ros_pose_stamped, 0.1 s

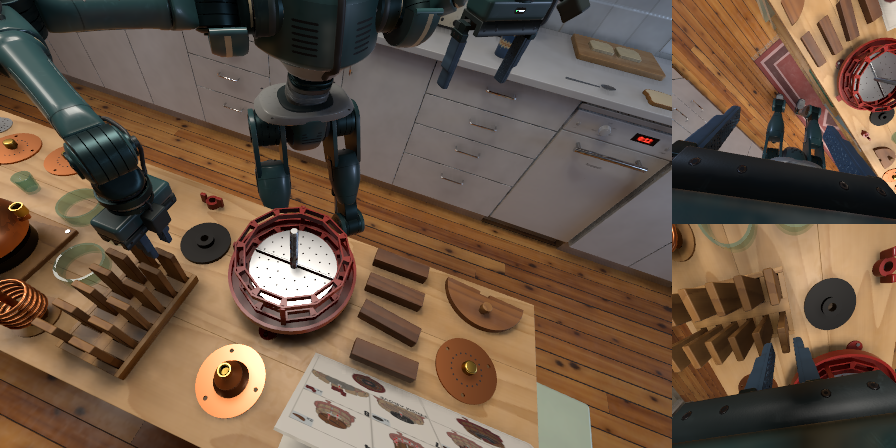R 408 -411 152, -1 -1 -100, -77 64 0, 26. L 386 158 405, 0 0 -100, 0 -100 0, 110. Base. Camera 784 -262 653, -53 28 -80, 33 94 11
right_pose: {position: {x: 0.4078, y: -0.4109, z: 0.1516}, orientation: {x: 0.424, y: -0.905, z: 0.005, w: 0.006}}
right_gripper: {position: 0.0257}
left_pose: {position: {x: 0.3859, y: 0.1575, z: 0.4054}, orientation: {x: 1.000, y: 0.001, z: 0.000, w: 0.001}}
left_gripper: {position: 0.1100}
base: {forward: 0.0000, left: 0.0000, turn_left: 0.000}

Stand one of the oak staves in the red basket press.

right_pose: {position: {x: 0.4092, y: -0.4139, z: 0.1489}, orientation: {x: 0.413, y: -0.910, z: 0.008, w: 0.003}}
left_pose: {position: {x: 0.3857, y: 0.1576, z: 0.4055}, orientation: {x: 1.000, y: 0.001, z: 0.000, w: 0.001}}
